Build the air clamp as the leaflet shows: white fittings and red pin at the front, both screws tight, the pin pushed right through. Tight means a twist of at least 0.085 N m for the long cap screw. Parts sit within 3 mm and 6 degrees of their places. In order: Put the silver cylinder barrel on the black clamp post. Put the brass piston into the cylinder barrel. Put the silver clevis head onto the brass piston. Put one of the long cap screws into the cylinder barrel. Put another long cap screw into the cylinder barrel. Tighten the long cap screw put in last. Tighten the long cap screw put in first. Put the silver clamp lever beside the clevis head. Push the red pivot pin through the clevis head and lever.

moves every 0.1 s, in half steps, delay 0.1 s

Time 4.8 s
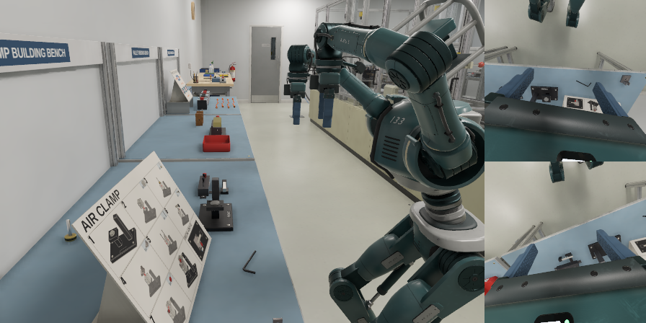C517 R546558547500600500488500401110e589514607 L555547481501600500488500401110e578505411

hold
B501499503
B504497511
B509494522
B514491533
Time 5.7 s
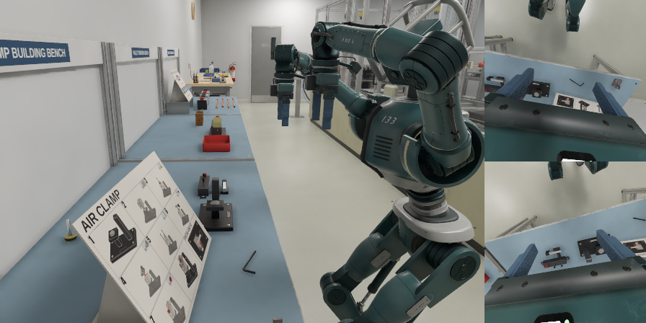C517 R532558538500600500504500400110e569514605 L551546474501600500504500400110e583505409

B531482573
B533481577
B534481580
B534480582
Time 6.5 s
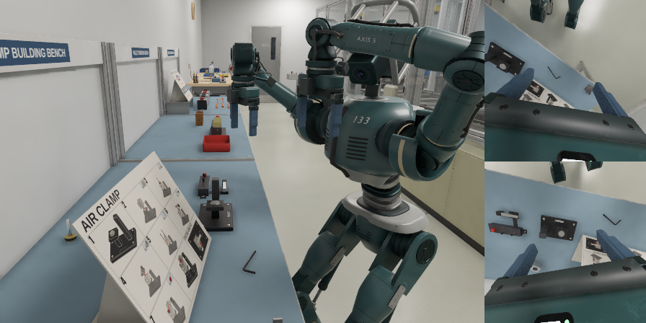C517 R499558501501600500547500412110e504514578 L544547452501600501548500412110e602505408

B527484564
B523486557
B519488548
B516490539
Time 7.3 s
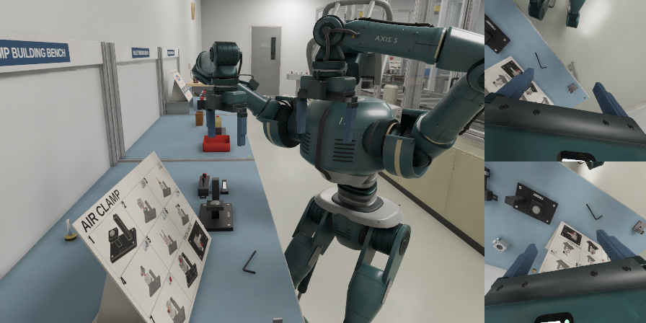C517 R489558474500600500568500427110e472514547 L545547439501600501568500427110e614505411

hold
hold
hold
hold
R462524525500536500478
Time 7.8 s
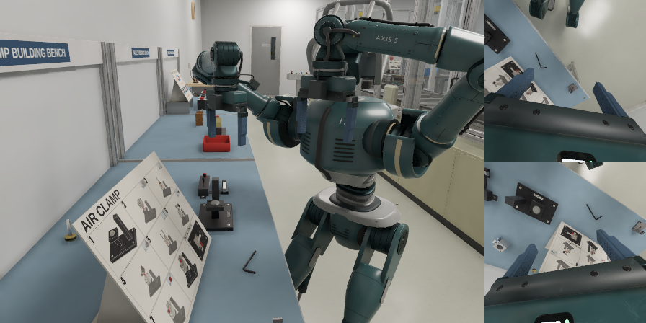C517 R489558475500600500568500427110e472514547 L546547439501600501568500427110e614505412

R423550549500574500500
R404562563500590500500e481534579
R405560562500592500500e487532573
R408558558500590500500e490536568
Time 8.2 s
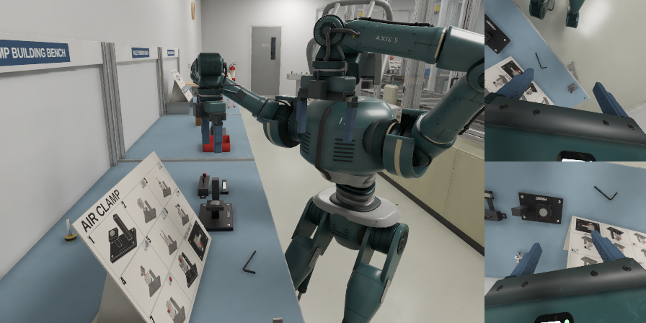C517 R476566483501600500532500405088e468519558 L545547439501600501568500427110e614505411

R406560560500590500500e494538563
R405560562500590500500
R406558560499590502500
R406558560500592500500
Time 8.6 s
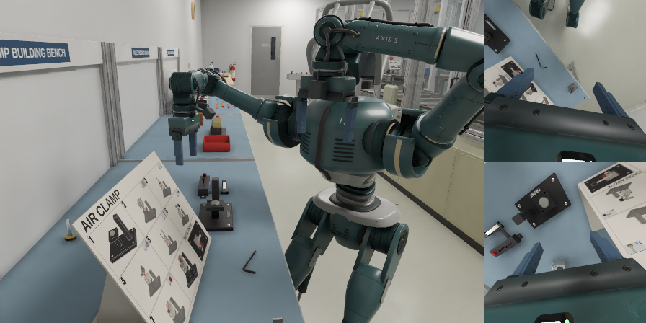C517 R457579496501600500467500406088e467527571 L546547439501600501568500427110e614505411

R406558560500590500500
R405560559502590501500
R406560560502590501500
R405558559500590500500e494544515
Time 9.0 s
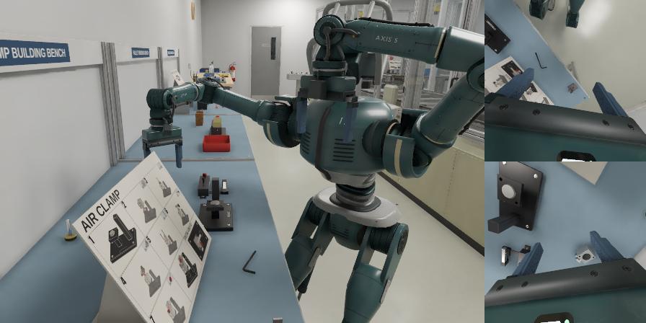C517 R437592509501600500415501447088e466536579 L546547439500600501568500427110e614505411

R406558560500590500500
R406560560500590500500
R413560554501586503500
R433562542501570503500
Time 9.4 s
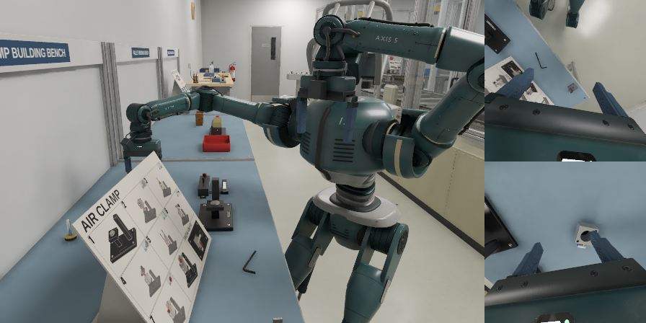C517 R417604523501600500401501511088e465543580 L546547439500600501568500427110e614505412

R456560526500552500500
R479538510500528500500e494520491
R492514502
hold
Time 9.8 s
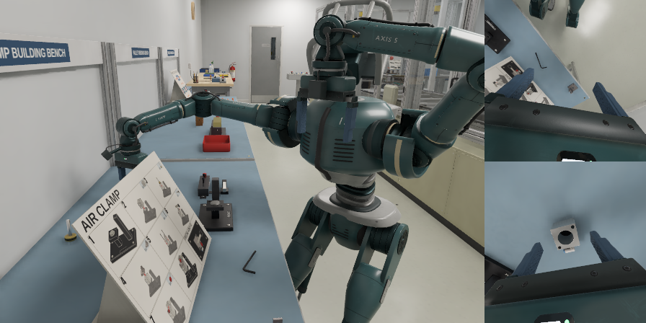C517 R407616530501600500413501549088e463548578 L546547439501600501568500427110e614505412

hold
hold
hold
R503516502502494501492 L500500500500500500460
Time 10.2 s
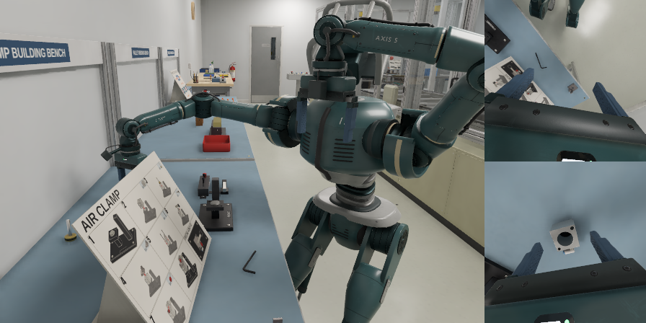C517 R407616529500600500413500549088e463548578 L546547439501600501568500427110e614505412

R507532504502488504500 L500500500500500500460
R504542505 L500500500500500500460
R501540503 L500500500500500500460
R500532500 L500500500500500500467
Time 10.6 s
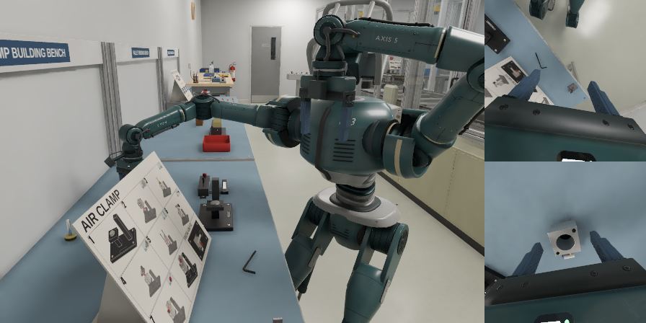C517 R408622530499600501410498544087e463550579 L546547439501600501568500427084e614505412

R500524500
R500512500
hold
hold
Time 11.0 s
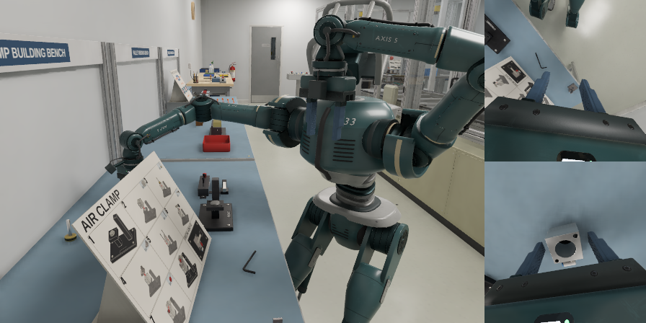C517 R408627530499600501410498544080e463551578 L546547439501600501568500427055e614505412

R500500500500500500460
R500500500500500500460
R500500500500500500460
R500500500500500500460
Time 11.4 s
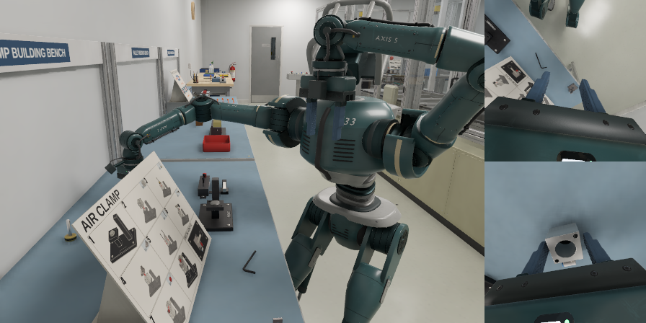C517 R408627530499600501410498544061e463551578 L546547439501600501568500427055e614505412

R500500500500500500460
R500500500500500500490
R500496500500500500490
R501476498500504500490
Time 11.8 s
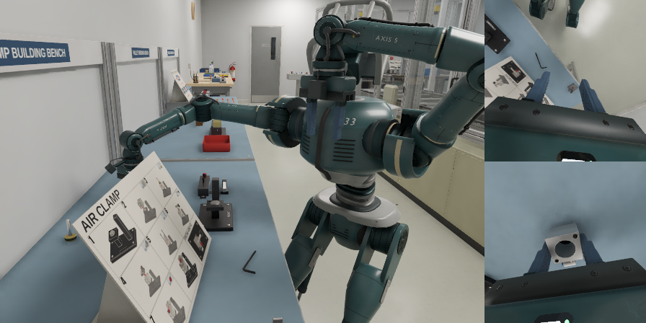C517 R408627530499600501410498544050e463551578 L546547439501600501568500427055e614505412

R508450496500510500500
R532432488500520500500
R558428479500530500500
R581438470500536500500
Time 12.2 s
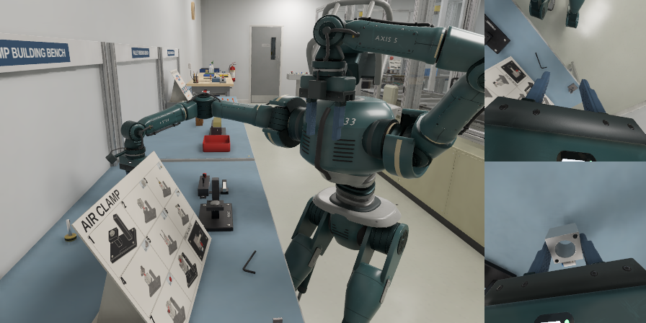C517 R412616528499600501415498553050e464549580 L546547439501600501568500427055e614505412

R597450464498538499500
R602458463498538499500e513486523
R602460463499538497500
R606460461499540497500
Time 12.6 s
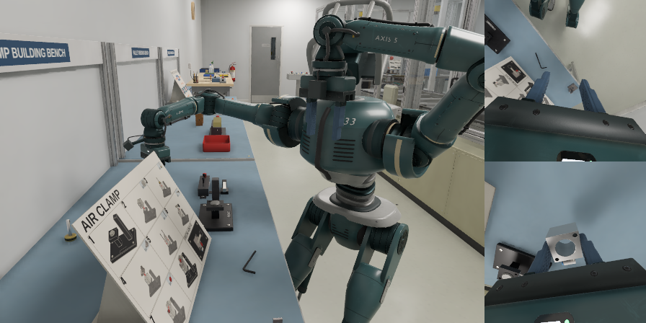C517 R432606521498600500433499574047e467547587 L546546439501600501568500427055e614505412

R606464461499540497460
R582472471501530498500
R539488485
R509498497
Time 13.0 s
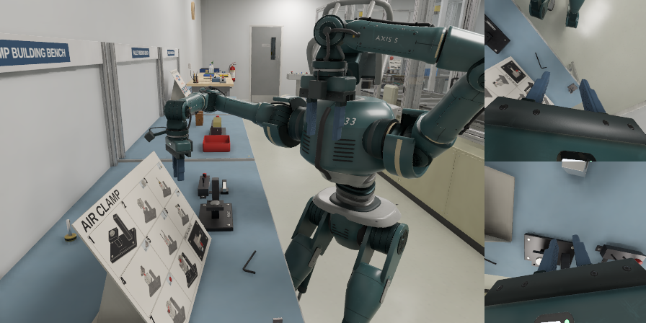C517 R450599514498600501453499588023e468544587 L546547439501600501568500427055e614505411

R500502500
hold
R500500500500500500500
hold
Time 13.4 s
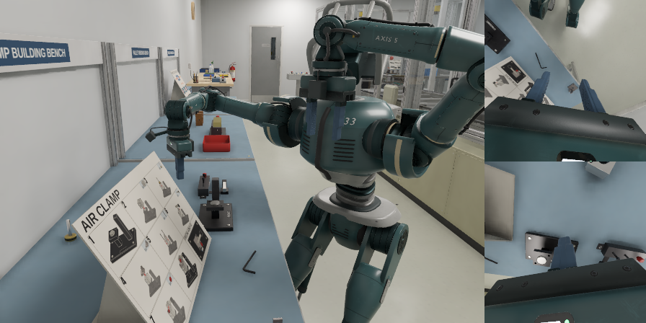C517 R450599514499600501453499588000e468544586 L546547439501600501568500427055e614505411

hold
R453514509500518500540
R404528520498538499540
R384536525498546499540
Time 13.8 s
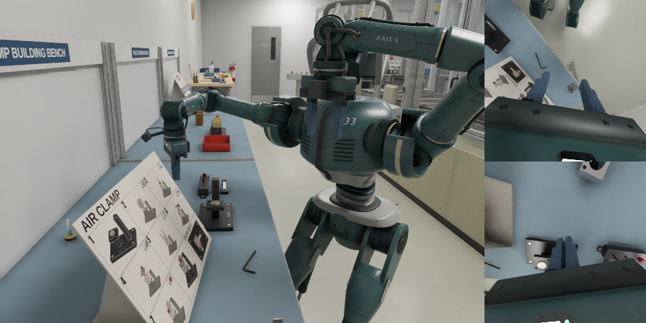C517 R444601515499600501461499592009e467544586 L546547439500600501568500427055e614505411

R384534525500546500540
R387534525500546500540
R392536521499544502540
R416546518499536502540e484504460
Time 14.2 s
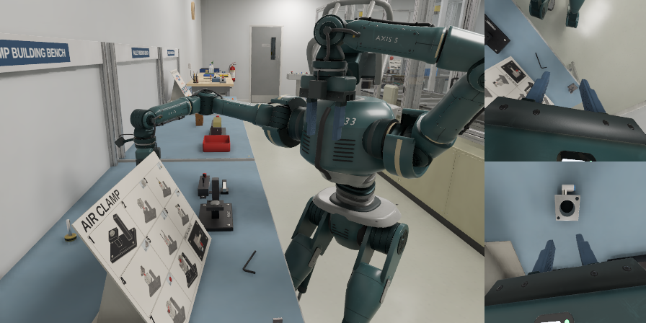C517 R420608521501600501493499600045e465546581 L546547439500600501568500427055e614505412

R443548512499526502539
R472532505499514502500
hold
hold
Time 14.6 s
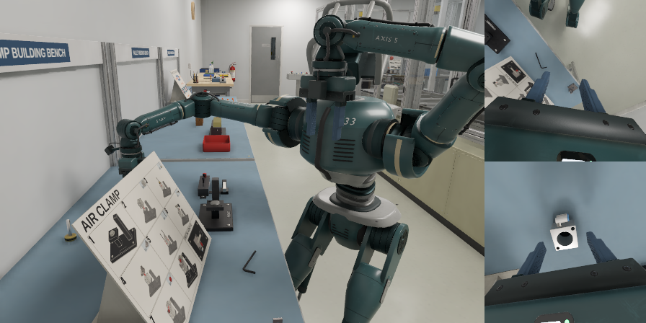C517 R410616523500600500509500600081e462547575 L546547439501600501568500427055e614505412

hold
R504516498500504500492
R508534496502508501500
R507544497503506499500
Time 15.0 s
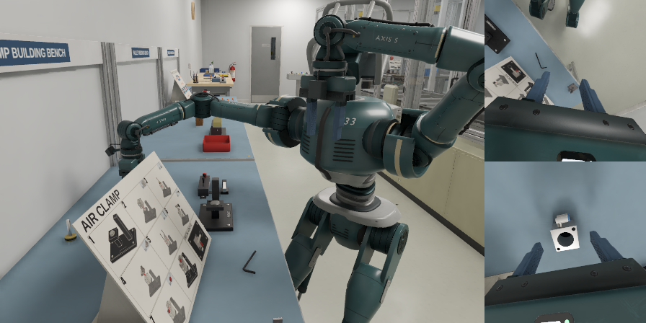C517 R410618523500600500511500599083e462548575 L546547439501600501568500427055e614505411

R503540499
R500534500
R500524500
R500512500
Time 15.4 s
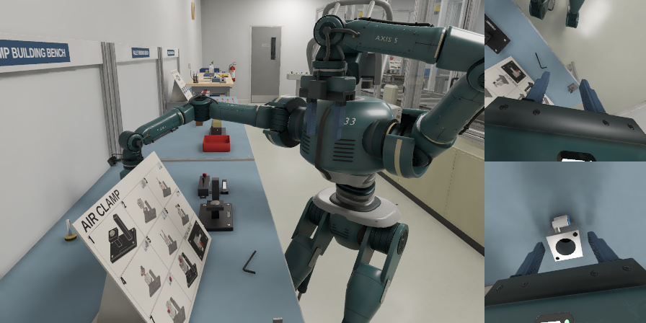C517 R411626523500600501513499599080e462550574 L546547439501600501568500427055e614505411

hold
R500500500
hold
R500500500500500500460
R500500500500500500460
R500500500500500500460
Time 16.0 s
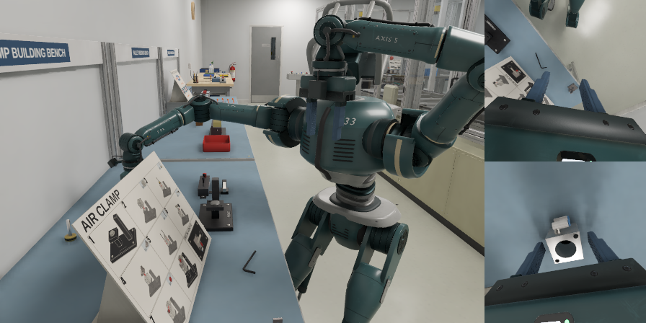C517 R411627522500600501513499599075e461551574 L546547439501600501568500427055e614505411

R500500500500500500460
R500500500500500500460
R500500500500500500460
R500500500500500500490
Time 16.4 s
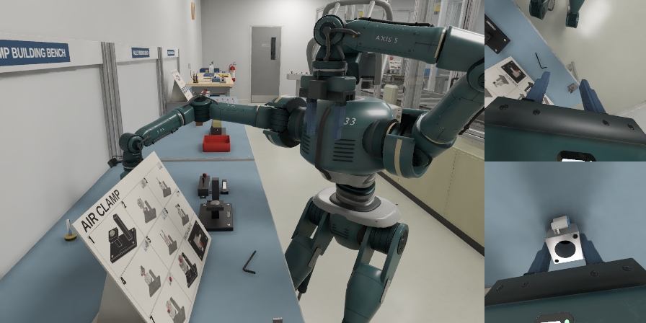C517 R411627523500600501513499599050e462551574 L546547439501600501568500427055e614505411

R500500500500500500490
R500496500500498500490
R503472499500480500500
R508446498500458500500
R527436492499434502500
